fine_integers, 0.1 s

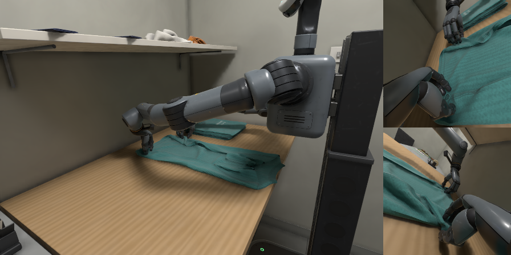R 632 -147 824, 14 28 -95, 42 85 31, 27, tips 17 24 124, 25 67 125, 6 69 124, -14 68 121. L 700 97 820, -2 1 -100, -38 92 2, 29, tips 17 -23 123, 25 -69 125, 6 -69 124, -14 -68 121. Base. Camera -6 833 1251, 49 -82 -31, -86 -51 -3
63175,-14747,82385,6938,29537,4724,2714,1699,2420,12354,2529,6662,12493,560,6905,12427,-1442,6764,12117,70050,9721,82010,6105,-30692,-276,2939,1658,-2313,12345,2549,-6860,12455,560,-6945,12412,-1449,-6822,12076,0,0,0

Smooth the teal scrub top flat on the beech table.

63254,-14627,82432,6896,29384,5167,1922,1698,2819,12355,2429,6061,12493,560,6502,12427,-1441,6204,12118,70041,9801,81950,6098,-30682,-269,2168,1662,-2717,12345,2548,-6350,12457,560,-6543,12412,-1458,-6427,12078,15,0,-2
